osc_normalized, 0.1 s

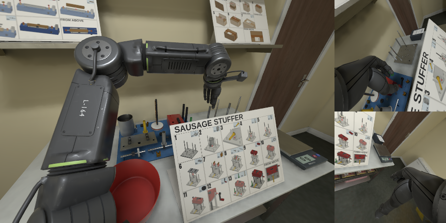R 492 -271 279, 0 0 -100, 100 0 0, 81, tips 13 -10 103, 18 89 104, 3 90 105, -11 90 102, -24 88 86. L 574 215 357, 3 -6 -100, -93 -37 -1, 28, tips 13 -19 105, 18 -59 105, 3 -60 105, -10 -60 102, -23 -62 92. Base. Head 43 29. Camera 120 61 562, 64 59 -48, 68 -74 0

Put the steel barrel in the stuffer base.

[0.000, 0.000, 0.000, 0.000, 0.000, 0.000, -1.00, 0.000, 0.000, 0.000, 0.000, 0.000, 0.000, 0.000, 0.000, 0.000, 0.000, 0.000, 0.000, 0.000, 0.000, 0.000, 0.009, 0.137, -0.055, -0.003, 0.006, 0.067, 0.30, 0.000, 0.000, 0.000, 0.000, 0.000, 0.000, 0.000, 0.000, 0.000, 0.000, 0.000, 0.000, 0.000, 0.000, 0.000, 0.000, 0.000, 0.000, 0.000, 0.000]
